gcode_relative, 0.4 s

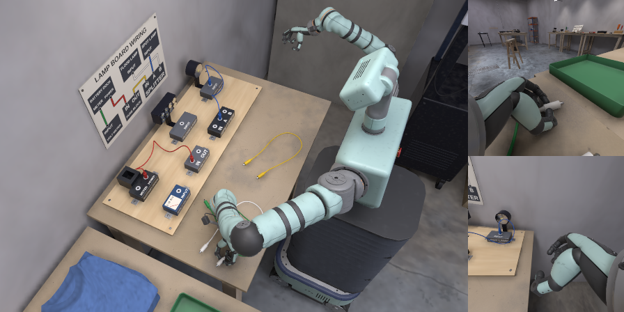R 470 -401 1082, 23 52 -82, 91 -41 0, 24, tips 13 14 90, 13 65 92, 5 36 62. L 326 483 880, 13 68 -72, 98 -20 -1, 3, tips 14 -26 91, 17 -46 91, 6 -37 60. Base. Camera 93 855 2120, 26 -51 -82, -89 -45 0

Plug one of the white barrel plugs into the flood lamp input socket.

T1 G91 G1 X0.0 Y0.0 Z0.0 A0.0 B0.0 C0.0 S24.0
T2 G91 G1 X0.6 Y-0.6 Z13.2 A-0.2 B-0.6 C0.0 S0.0
T2 M100 (thumb) 0.7 -0.9 -1.7
T2 M100 (index) 0.9 2.5 -2.3
T2 M100 (middle) 0.0 -0.3 -4.0
